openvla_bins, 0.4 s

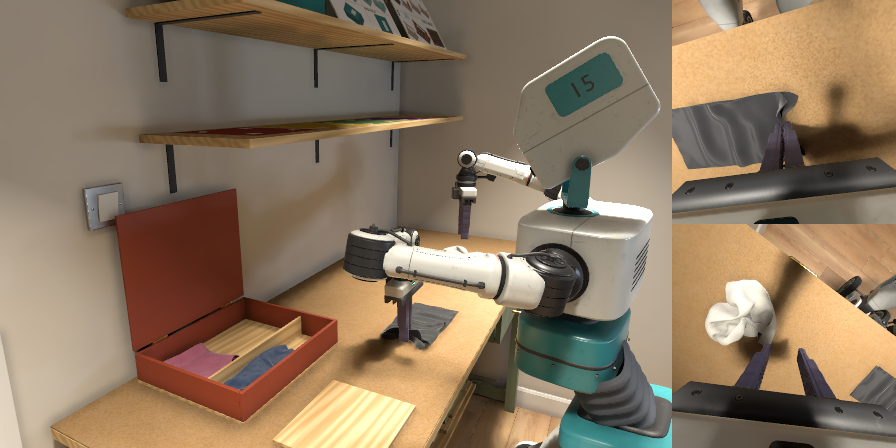R 439 32 1665, 1 97 25, -8 24 -97, 49. L 177 285 1238, 6 95 32, -54 30 -79, 3. Base. Camera 596, -1 -97 -25

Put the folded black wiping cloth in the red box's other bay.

128 128 128 128 128 128 99 129 113 127 126 128 129 8 128 128 128
